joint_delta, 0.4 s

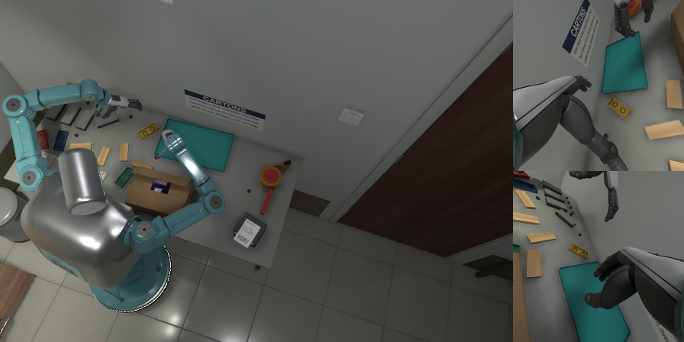R joints 81 32 -54 110 67 -83 19, 516 -67 199, 0 0 -100, 66 75 0, 38, tips 15 21 124, 21 73 125, 4 74 125. L joints 119 52 -97 103 96 -65 13, 540 199 225, -9 8 -99, -76 63 12, 96, tips 16 37 107, 21 -130 107, 4 -130 108. Torso joints 227. Base. Camera -77 -666 1758, 39 12 -91, 45 -89 8

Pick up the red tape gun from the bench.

R460591518559429479631502t500498500i501501500m500500500 Lt500500500i500500500m500500501 B500500500
